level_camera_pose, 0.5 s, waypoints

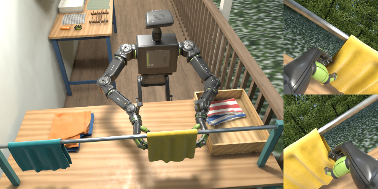R 18 1075 840, 78 34 -53, -53 -11 -84, 35, tips 15 22 124, 21 72 125, 4 72 125, -13 72 122, -28 74 109. L 234 1082 848, -71 35 -61, -62 11 78, 35, tips 15 -22 124, 21 -72 125, 4 -72 125, -12 -72 122, -28 -75 109. Base. Camera 2119, -2 66 75, 100 3 0
R505769460578534447447489416035t500500500i500500500m500500500r500500500l500500500 L559771462429535439438511578035t500500500i500500500m500500500r500500500l500500500 B500500500

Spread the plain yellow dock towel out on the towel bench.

R509769460580537453453490412035t499500500i500501500 L554770462426538445444510582035
